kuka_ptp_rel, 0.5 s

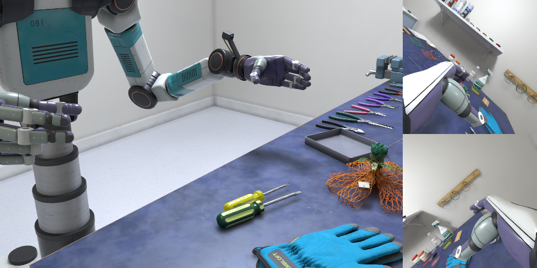R joints 4 25 15 129 47 -43 69, 533 -244 259, 60 79 -13, 80 -59 11, 93, tips 15 -10 122, 24 103 119, 6 105 123, -9 32 82, -19 34 75. L joints -12 24 23 127 52 -28 63, 492 314 204, 72 -69 -10, -70 -71 -12, 93, tips 15 10 122, 21 -103 119, 4 -105 123, -13 -106 119, -28 -101 98. Torso joints 338. Camera 984 -493 423, -63 69 -36, 74 67 -2

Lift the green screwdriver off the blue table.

R: PTP_REL {A1 0.63, A2 -1.86, A3 -6.87, A4 2.66, A5 -9.80, A6 -4.70, A7 -1.42}
R: GRIP(78.3)
R: SET_thumb({thumb_x 0.2, thumb_y 12.4, thumb_z 0.0})
R: SET_index({index_x 0.3, index_y -10.0, index_z 3.0})
R: SET_middle({middle_x 0.6, middle_y -12.5, middle_z 0.0})
R: SET_ring({ring_x -0.4, ring_y -0.3, ring_z -1.2})
R: SET_little({little_x 0.1, little_y -0.9, little_z -2.1})
